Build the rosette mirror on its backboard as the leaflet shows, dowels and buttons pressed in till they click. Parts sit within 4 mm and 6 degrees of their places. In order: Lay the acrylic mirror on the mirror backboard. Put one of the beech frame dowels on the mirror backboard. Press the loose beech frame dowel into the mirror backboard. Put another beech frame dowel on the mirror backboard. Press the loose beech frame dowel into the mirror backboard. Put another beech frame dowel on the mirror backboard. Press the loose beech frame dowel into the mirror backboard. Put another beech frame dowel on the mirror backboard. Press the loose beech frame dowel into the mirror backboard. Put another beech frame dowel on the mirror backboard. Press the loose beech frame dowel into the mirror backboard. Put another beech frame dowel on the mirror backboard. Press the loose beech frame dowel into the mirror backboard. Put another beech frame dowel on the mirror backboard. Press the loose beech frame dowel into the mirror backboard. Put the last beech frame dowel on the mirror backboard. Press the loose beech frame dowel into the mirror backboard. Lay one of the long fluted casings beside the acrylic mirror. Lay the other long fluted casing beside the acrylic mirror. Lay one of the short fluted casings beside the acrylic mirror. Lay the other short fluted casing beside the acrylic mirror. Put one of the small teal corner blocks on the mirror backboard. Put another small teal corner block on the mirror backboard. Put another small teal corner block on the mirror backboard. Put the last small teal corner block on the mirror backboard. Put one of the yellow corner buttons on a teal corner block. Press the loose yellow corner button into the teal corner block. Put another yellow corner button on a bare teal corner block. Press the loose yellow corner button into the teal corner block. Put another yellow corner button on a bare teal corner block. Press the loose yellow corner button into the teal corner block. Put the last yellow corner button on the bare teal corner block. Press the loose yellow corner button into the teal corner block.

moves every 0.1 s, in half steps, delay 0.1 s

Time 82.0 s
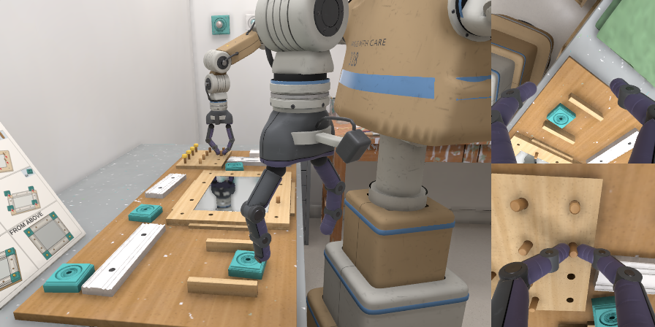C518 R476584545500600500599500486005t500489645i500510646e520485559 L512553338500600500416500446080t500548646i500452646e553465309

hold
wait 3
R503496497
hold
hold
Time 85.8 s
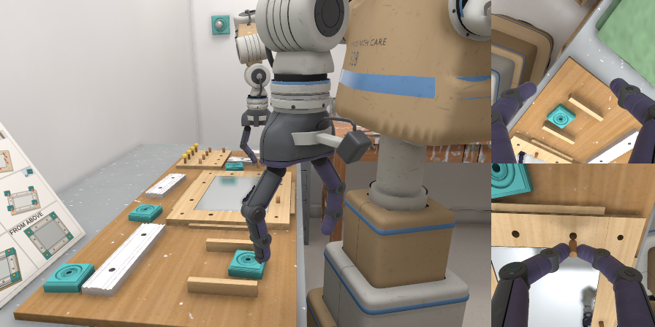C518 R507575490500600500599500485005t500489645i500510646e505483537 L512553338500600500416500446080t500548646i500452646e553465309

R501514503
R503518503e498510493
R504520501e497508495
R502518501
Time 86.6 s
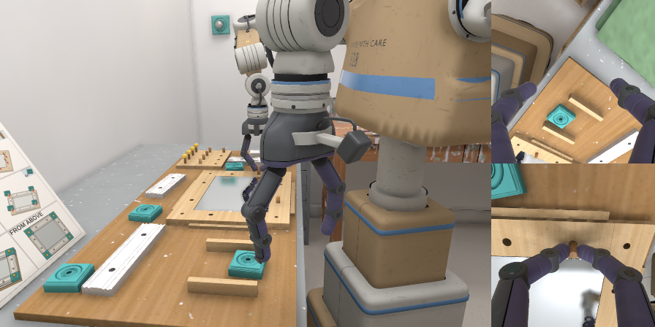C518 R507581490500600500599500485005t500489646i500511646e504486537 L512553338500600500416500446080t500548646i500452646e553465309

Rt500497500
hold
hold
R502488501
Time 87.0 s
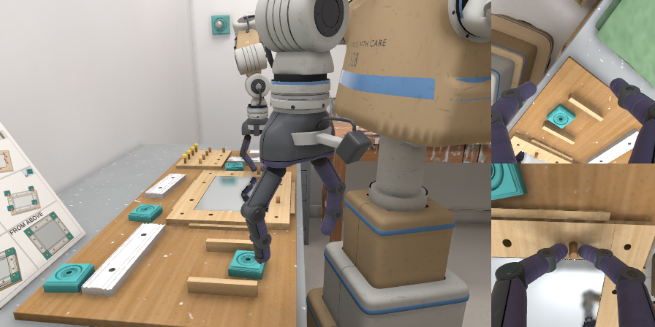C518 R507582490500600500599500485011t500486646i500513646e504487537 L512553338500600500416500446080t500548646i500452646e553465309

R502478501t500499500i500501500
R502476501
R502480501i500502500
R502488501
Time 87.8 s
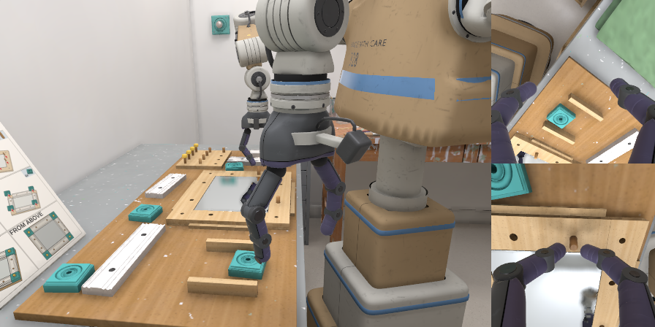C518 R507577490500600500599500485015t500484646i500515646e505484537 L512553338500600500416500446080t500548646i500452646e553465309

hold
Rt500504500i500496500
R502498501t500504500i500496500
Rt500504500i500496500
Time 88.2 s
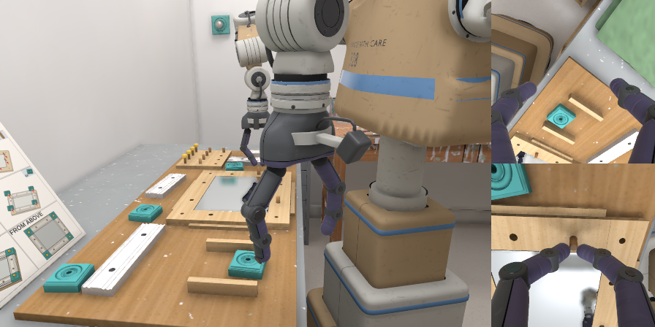C518 R507577490500600500599500485005t500490646i500511646e505484537 L512553338500600500416500446080t500548646i500452646e553465309

Rt500504500i500496500
Rt500504500i500496500
R502500501t500499500i500499500
R502506501t500504498i500494497
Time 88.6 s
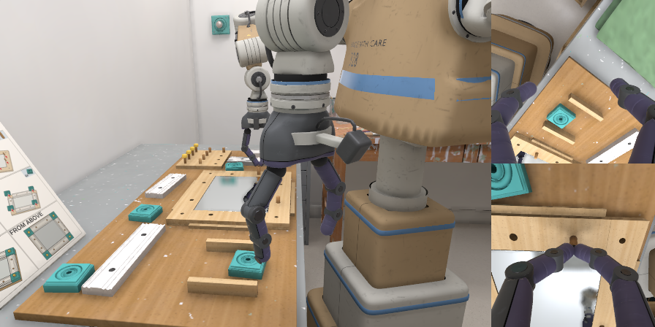C518 R507577490500600500599500485000t500493646i500508647e505484537 L512553338500600500416500446080t500548646i500452646e553465309

R502512501i500494498
R502514501t500507498i500491497
R502516501t500507497i500491496
R503516503t500508497i500489496
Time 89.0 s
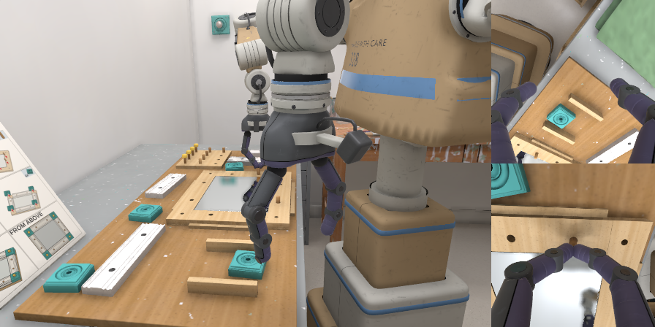C518 R507579490500600500599500485000t500493646i500506646e504485537 L512553338500600500416500446080t500548646i500452646e553465309

R503514503t500509496i500488495
R501510503t500509496i500487494
Rt500510496i500486494
Rt500511495i500484493
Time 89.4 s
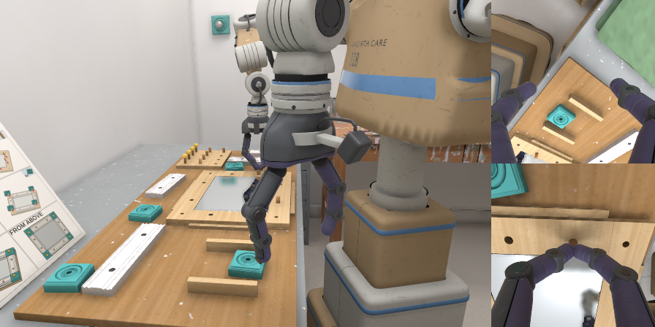C518 R507580490500600500599500485000t500494645i500506646e504486537 L512553338500600501416500446080t500548646i500452646e553465309

hold
R501506503t500510495i500485493
R500488506t500505497i500491496
R496466513t500495500i500502499
R484460539t500489501i500510501
R472466571t500489501i500511501
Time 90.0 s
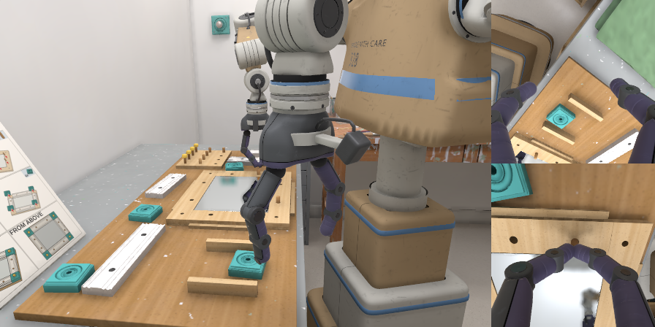C518 R506577491500600500599500485000t500493645i500506645e505484538 L512553338500600500416500446080t500548646i500452646e553465309

R464480589
R459492600
R457496600e548492555
R456498602
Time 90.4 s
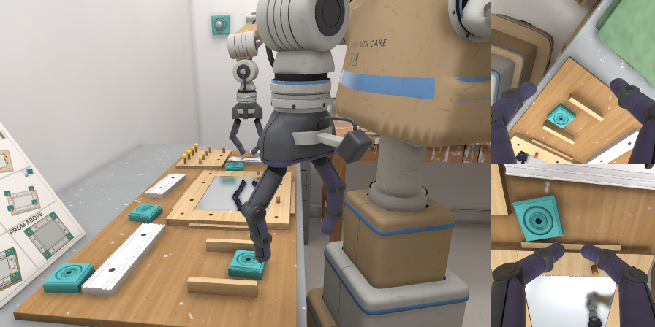C518 R498573509500600499599500485017t500483646i500517646e516481554 L512553338500600500416500446080t500548646i500452646e553465309

R457498598
R456498602
R456496602
R458498596
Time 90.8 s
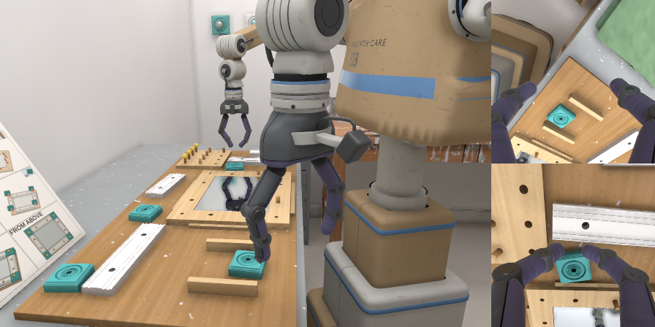C518 R487573534501600499599499485018t500482646i500517646e527481564 L512553338500600500416500446080t500548646i500452646e553465309

R459504592
R464510583
R473516559503498503500
R486518533
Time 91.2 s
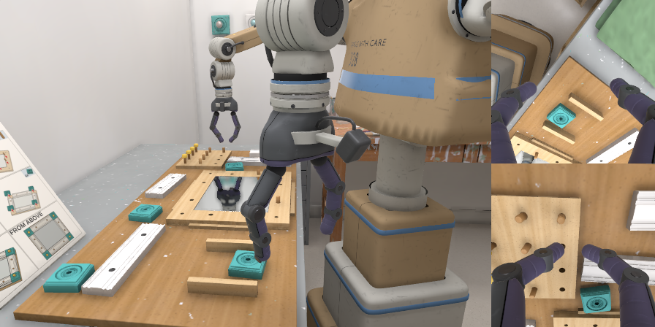C518 R480574552501600499599499485018t500482646i500517646e527482564 L512553338500600500416500446080t500548646i500452646e553465309

R494512513
R499502502502500501500
hold
hold
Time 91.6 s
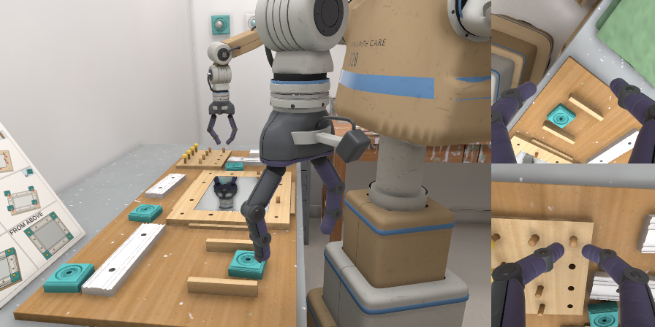C518 R477577557500600500599500486018t500482646i500517646e525484563 L512553338500600500416500446080t500548646i500452646e553465309

hold
hold
R504496495
hold
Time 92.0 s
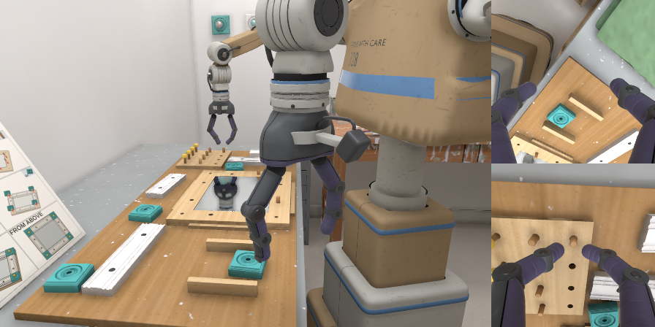C518 R477577557500600500599500486018t500482646i500517646e525484563 L512553338500600500416500446080t500548646i500452646e553465309

hold
hold
R503504499
R503510499
R503516499
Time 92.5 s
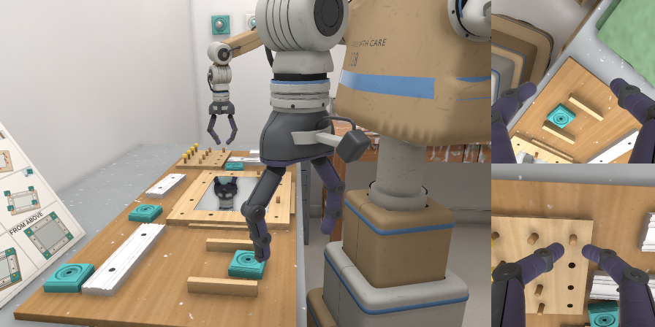C518 R477578556500600500599500486018t500482646i500517646e525484563 L512553338500600500416500446080t500548646i500452646e553465309

R503522499
R503520499
R503512499
R503504499
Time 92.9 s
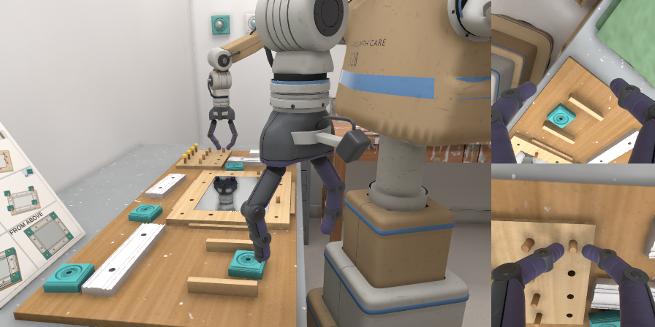C518 R477583556500600500599500486018t500482646i500517646e524486562 L512553338500600500416500446080t500548646i500452646e553465309

hold
hold
Rt500505500i500495500
hold
Rt500505500
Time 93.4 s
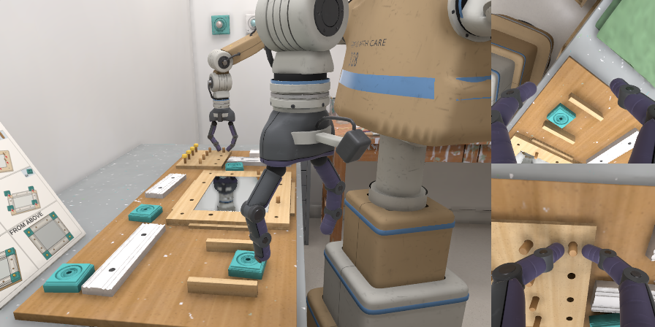C518 R477584556500600500599500486017t500483646i500517646e524486562 L512553338500600500416500446080t500548646i500452646e553465309

Rt500505500i500495500
Rt500505500i500495500
Rt500501499i500499499
Rt500504497i500493496
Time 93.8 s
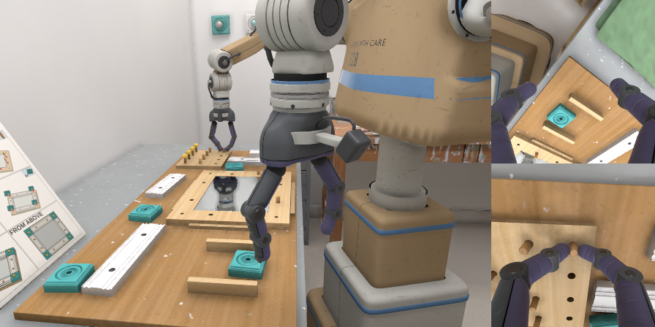C518 R477584556500600500599500486007t500489647i500512647e524486562 L512553338500600500416500446080t500548646i500452646e553465309

Rt500508496i500487494
Rt500511495i500484493
hold
hold
R503488499i500486494
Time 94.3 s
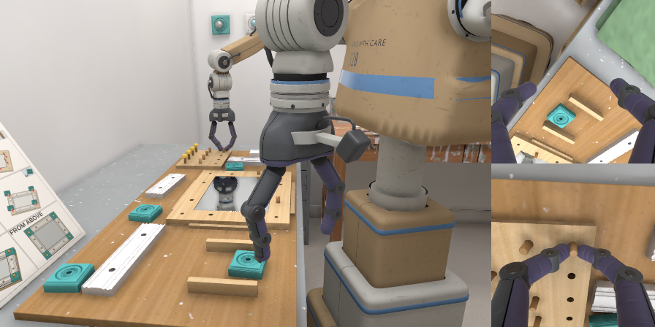C518 R477584556500600500599500486005t500489645i500511646e524486562 L512553338500600500416500446080t500548646i500452646e553465309

R503478499
R501464498e497482501
R504454495e501476503
R516452474e508478507
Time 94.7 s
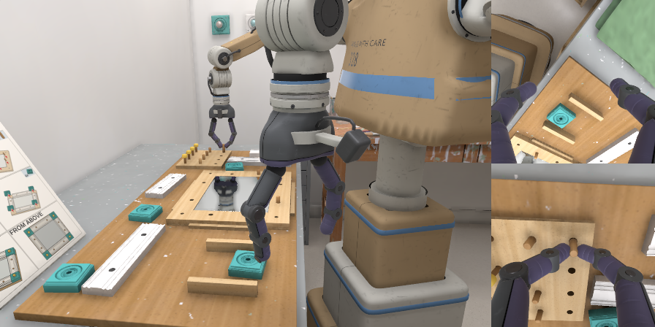C518 R477578556500600500599500486005t500489645i500511646e526483563 L512553338500600500416500446080t500548646i500452646e553465309

R529456448
R539470426
R546484414
R547492408499500497500
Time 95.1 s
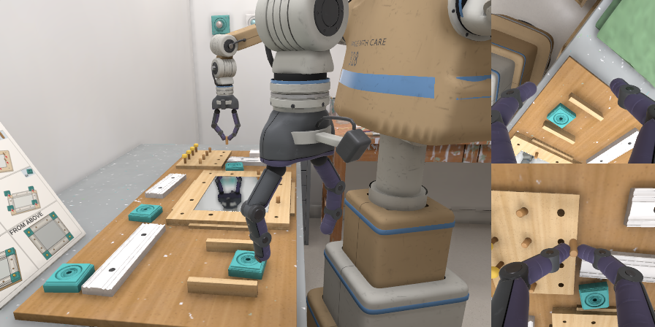C518 R482571546499600501599501486005t500489645i500511646e528481565 L512553338500600500416500446080t500548646i500452646e553465309

R548496406
R550498407e472496477
R550500405e462490467
R550498407
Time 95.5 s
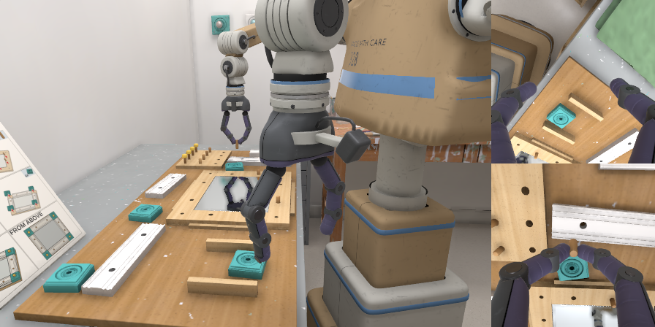C518 R492571527500600501599501486005t500489645i500511646e525480563 L512553338500600500416500446080t500548646i500452646e553465309

R550498407
R550498407
R547498408
R547498408e445484414
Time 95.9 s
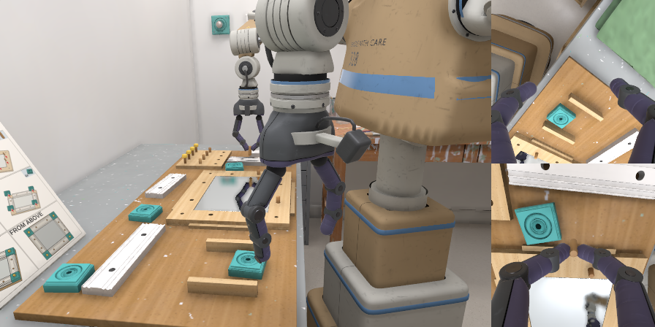C518 R502571506500600501599500486005t500489645i500511646e514479552 L512553338500600500416500446080t500548646i500452646e553465309

R549498408e447478406
R549498408e453492400
R546500412e463502395
R545504415
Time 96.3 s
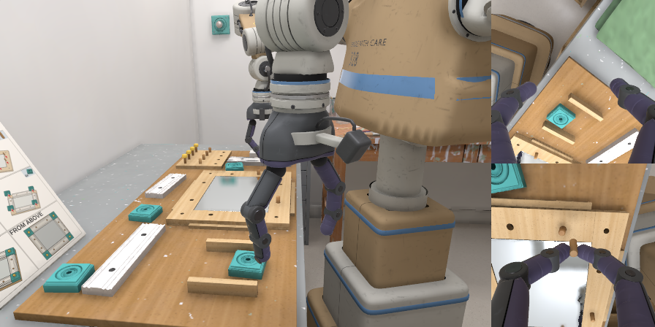C518 R513571483500600500599500486005t500489645i500511646e501477525 L512553338500600500416500446080t500548646i500452646e553465309

R541510427
R530516451
R517518472
R507512490
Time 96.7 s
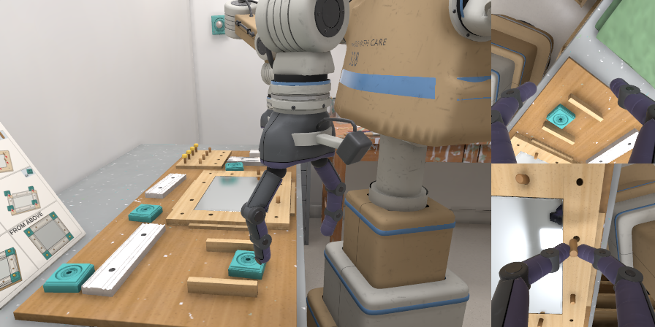C518 R520573470500600501599500486005t500489645i500511646e498479511 L512553338500600500416500446080t500548646i500452646e553465309

hold
hold
hold
hold
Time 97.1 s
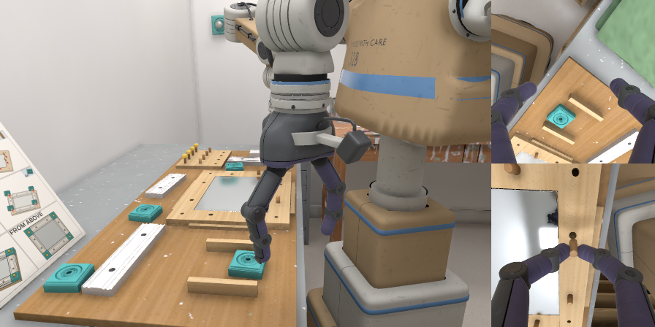C518 R520575468500600500599500486005t500489645i500511646e498481509 L512553338500600500416500446080t500548646i500452646e553465309

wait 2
R503498505
hold
R501498504
hold
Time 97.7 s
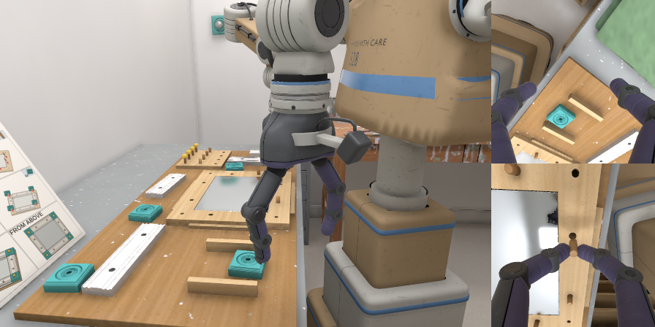C518 R521575469500600500599500486005t500489645i500511646e498481509 L512553338500600500416500446080t500548646i500452646e553465309

hold
R501506503
R501514503
R502520501
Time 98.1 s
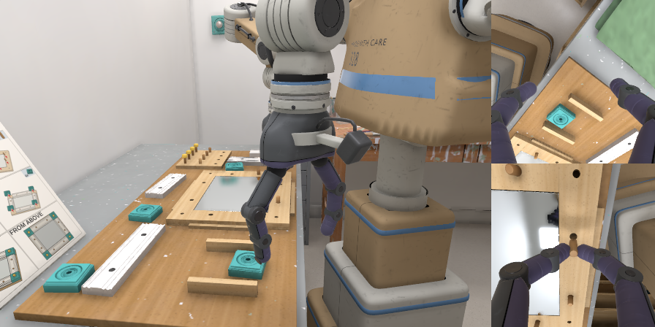C518 R520576469500600500599500486005t500489645i500511646e498482510 L512553338500600500416500446080t500548646i500452646e553465309

R502522501
R503520503
R503514503t500507497i500489496
R501506503t500502499i500496499
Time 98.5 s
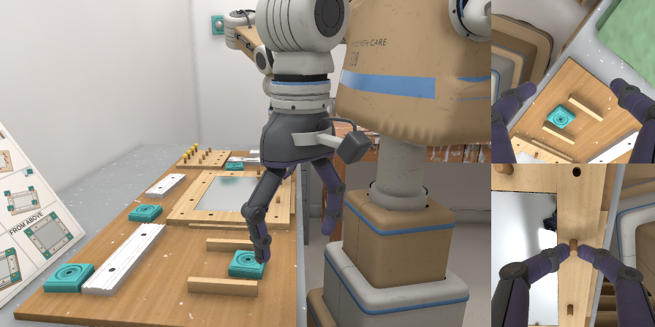C518 R520581469501600500599499486005t500490645i500511646e498486509 L512553338500600500416500446080t500548646i500452646e553465309

Rt500499500i500501500
Rt500497500i500503500
hold
hold
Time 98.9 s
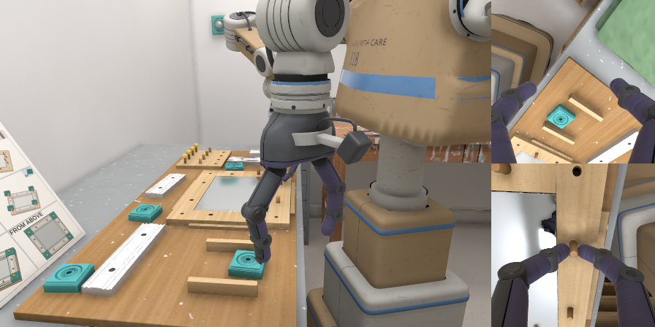C518 R520582469500600500599500486008t500488645i500513646e498487509 L512553338500600501416500446080t500548646i500452646e553465309

hold
R502488501t500499500
R501478503t500498500i500501500
R501476503t500498501i500501501
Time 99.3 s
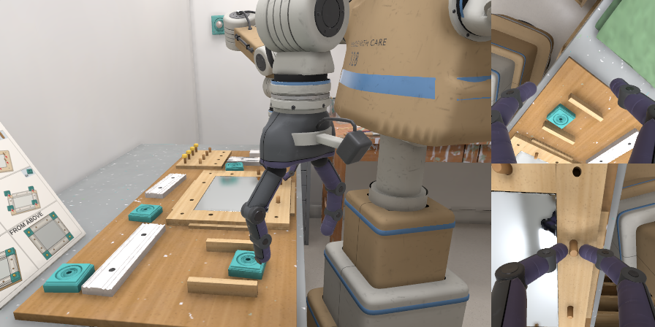C518 R520580469500600500599500486011t500486645i500514646e498486509 L512553338500600500416500446080t500548646i500452646e553465309

R502480501
hold
hold
R501498503t500506500i500495500
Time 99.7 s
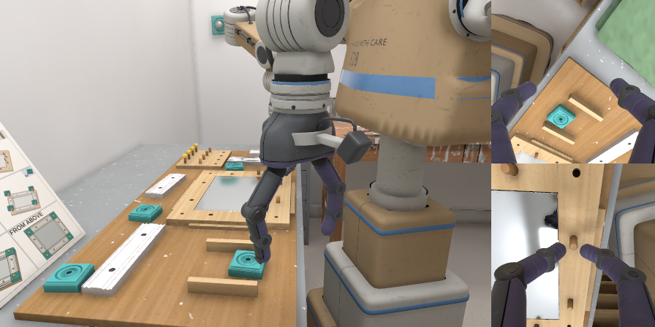C518 R520577469500600500599500486014t500484646i500515647e498483509 L512553338500600500416500446080t500548646i500452646e553465309

hold
Rt500506500i500494500
Rt500506500i500494500
Rt500506500i500494500
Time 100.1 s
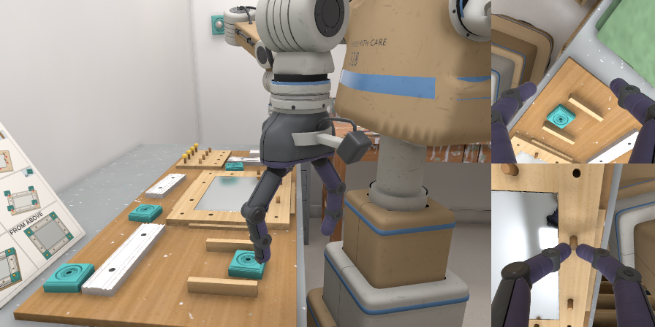C518 R520577469500600500599500486001t500491646i500509647e498483510 L512553338500600500416500446080t500548646i500452646e553465309

Rt500502499i500498499
Rt500505498i500492497
R503506503
R503514503i500493498
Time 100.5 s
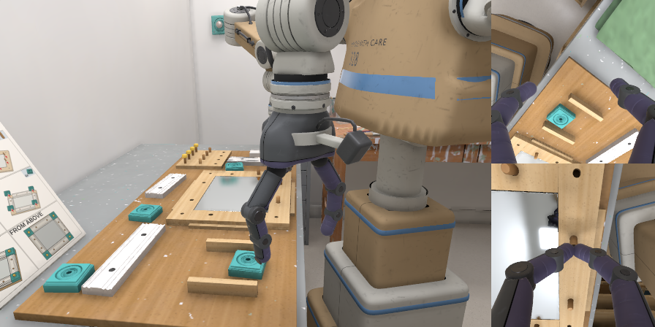C518 R520578469500600500599500486000t500494646i500507647e498483510 L512553338500600500416500446080t500548646i500452646e553465309

R502516501t500506498i500491497
R501516503t500508497i500489496
R501516503t500509496i500488495
R501514503t500509496i500486494
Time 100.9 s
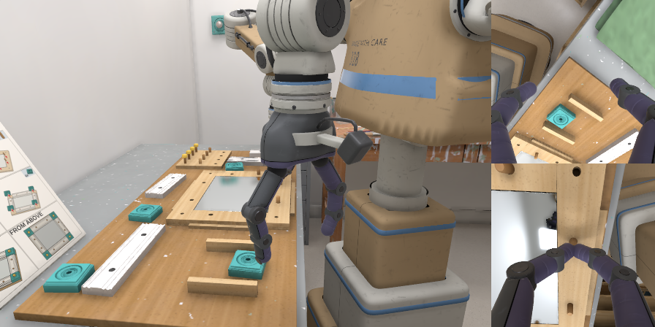C518 R520580469500600500599500486000t500494646i500506646e498485509 L512553338500600501416500446080t500548646i500452646e553465309

Rt500510495i500485493
Rt500511495i500484493
Ri500483492
R503510505
R501508504
R498490506t500505497i500489495
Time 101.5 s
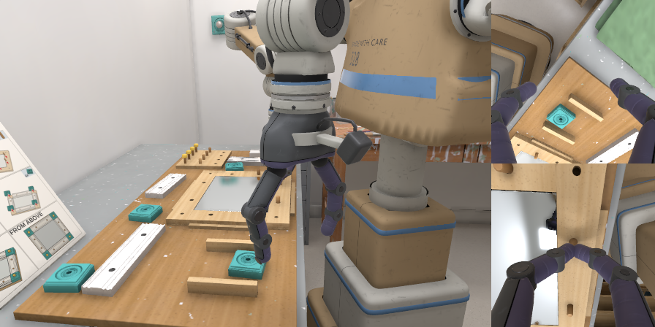C518 R520580468500600500599500486000t500495646i500506646e498486510 L512553338500600501416500446080t500548646i500452646e553465309

R493468510t500495499i500501498
R472460529497500501500t500488500i500509500e506462548
R449466551496500501500i500511501e515466588
R431480567494500500500t500492501e523480608
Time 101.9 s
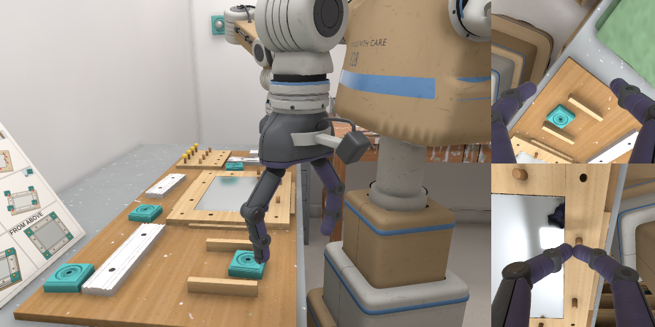C518 R516575473500600499599500486006t500488645i500510645e499480520 L512553338500600500416500446080t500548646i500452646e553466309

R425490575494500500500
R425498575496500501500
R423500574495500503500
R421496572495500503500
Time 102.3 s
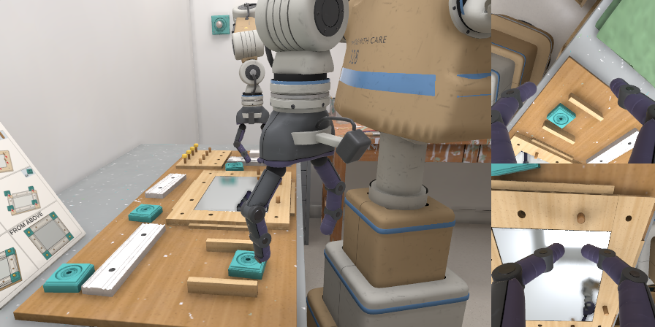C518 R501573486500600495599499486018t500482646i500517647e505479537 L512553338500600500416500446080t500548646i500452646e553465309

R426498571495500503500
R423498573495500503500
R421498574495500503500
R423498573495500503500
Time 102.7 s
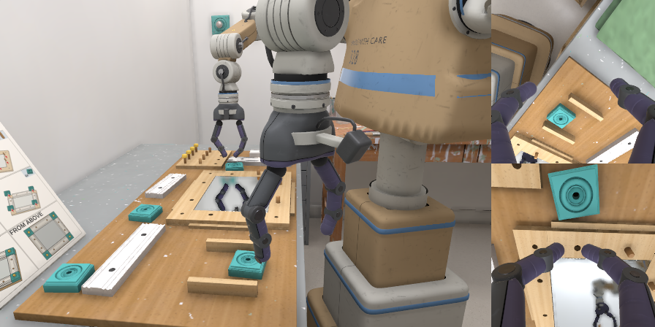C518 R481573505500599490599499486018t500482646i500517647e512479550 L512553338500600500416500446080t500548646i500452646e553465308

R426498571495500503500
R429504566497502503500
R433510561497502503500
R456516541
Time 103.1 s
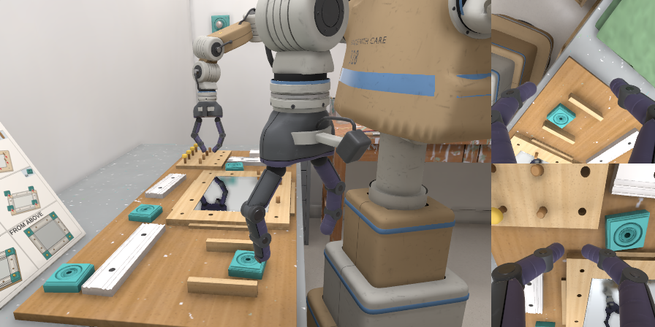C518 R467574518499599486599499485018t500482646i500517647e512480550 L512553338500600500416500446080t500548646i500452646e553465308

R476518524
R491512510
R499502502499500502500
hold
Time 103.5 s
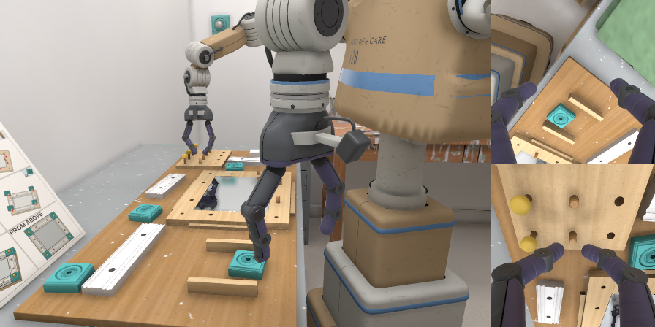C518 R459578525498599485599499485018t500482646i500517647e510483546 L512553338500600500416500446080t500548646i500452646e553465308

hold
R503498499
hold
R503500499
R503506497502498501500
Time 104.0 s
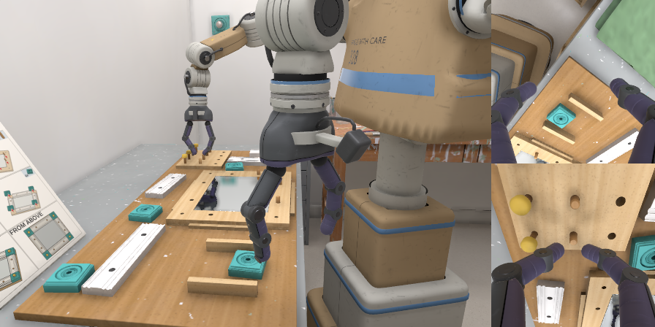C518 R459578525498599485599500485018t500482646i500517647e510483546 L512553338500600500416500446080t500548646i500452646e553465308

R503514497
R503520499
R502520501
R502516501
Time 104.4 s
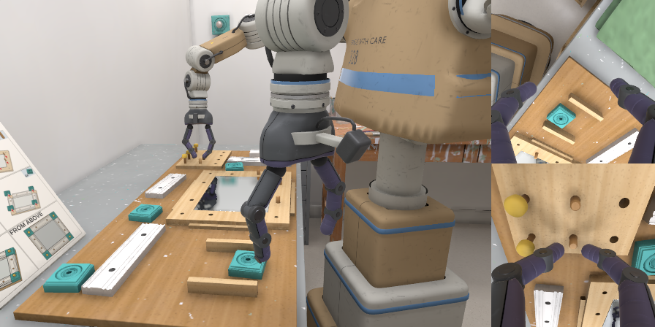C518 R460582524498599485599500486018t500482646i500517647e509486545 L512553338500600500416500446080t500548646i500452646e553465308

R503508499
R504502499
hold
hold
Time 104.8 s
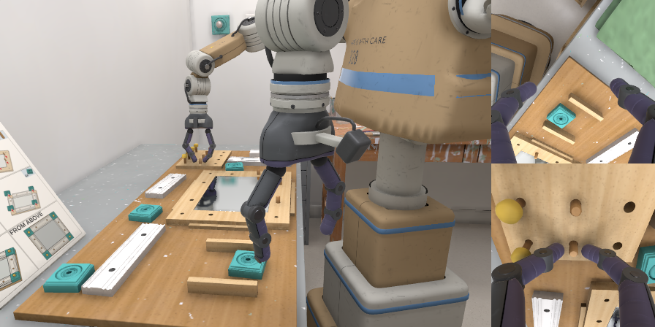C518 R459584524498599485599500486018t500482646i500517647e509487545 L512553338500600500416500446080t500548646i500452646e553465308

Rt500505500i500495500
hold
Rt500505500i500494500
Rt500505500i500494500
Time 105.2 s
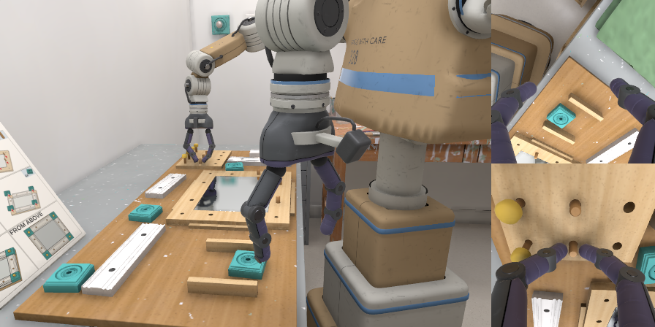C518 R460584524498599485599500486010t500487646i500513647e509487545 L512553338500600500416500446080t500548646i500452646e553465308

Rt500505500i500494500
Rt500502499i500495498
Rt500506497i500489495
Rt500510495i500484492
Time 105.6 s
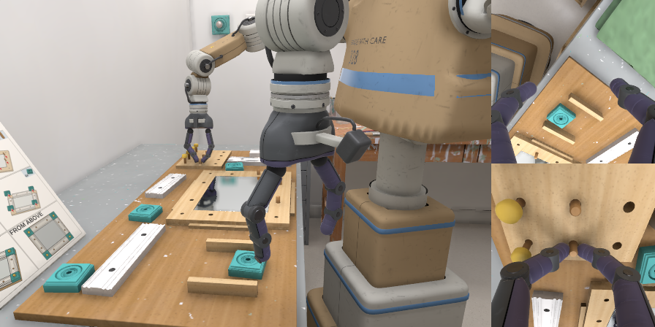C518 R460584524498599485599500486006t500488646i500511647e509487545 L512553338500600500416500446080t500548646i500452646e553465308

Rt500511495
Rt500512495i500484492
hold
hold
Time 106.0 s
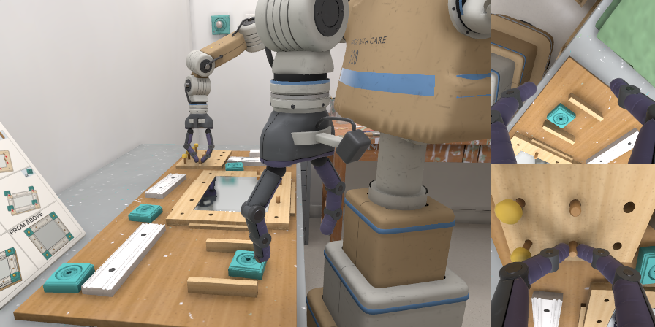C518 R459584524498599485599500486005t500489646i500510647e509487545 L512553338500600500416500446080t500548646i500452646e553465308

hold
hold
R503496499
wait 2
R504498499
hold
R503496499
R503488499
R503478499
R504464499
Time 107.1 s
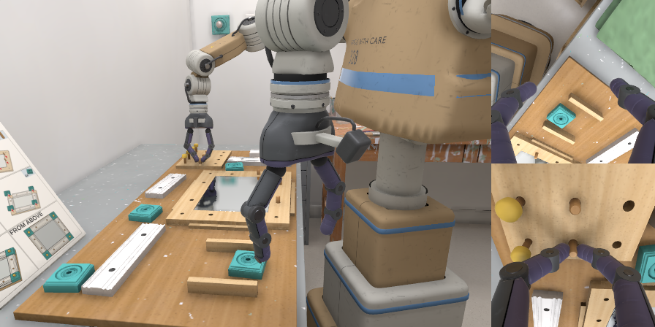C518 R460582524498599485599500486005t500489646i500510647e509486545 L512553338500600500416500446080t500548646i500452646e553465308

R504454495
R505452470
R506456441
R507470416
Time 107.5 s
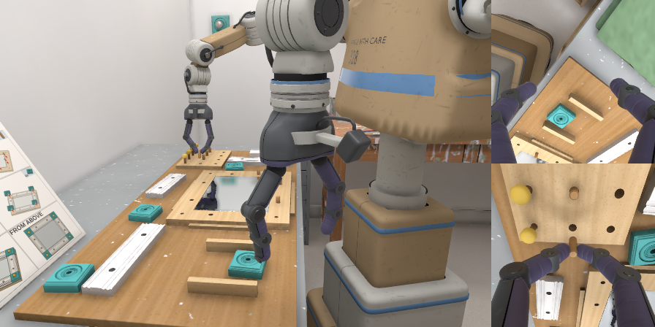C518 R460573520497599485599501486005t500489646i500510647e509481545 L512553338500600500416500446080t500548646i500452646e553465308

R509486402
R509494396
R509496396
R509496396
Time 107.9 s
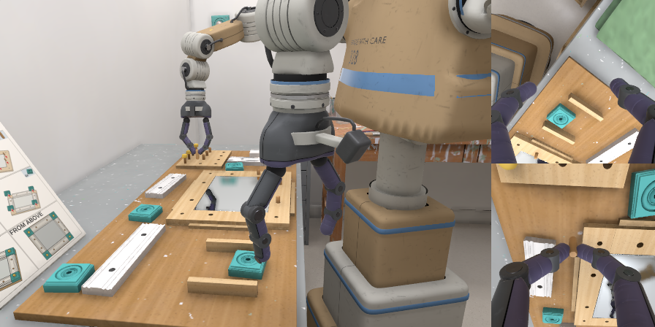C518 R461571498498599486599500486005t500489646i500510647e504481535 L512553338500600500416500446080t500548646i500452646e553465309

R509498396e474500427
R510498399
R510496400
R510498400
